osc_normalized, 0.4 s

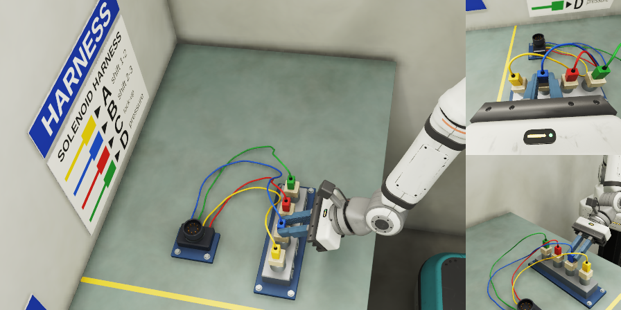R 621 169 110, 85 -7 -51, -9 -100 0, 19. Camera 504 785 1210, 18 -57 -80, -98 -16 -12

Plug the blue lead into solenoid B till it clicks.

[0.001, 0.000, 0.013, 0.001, 0.010, -0.003, 1.00]
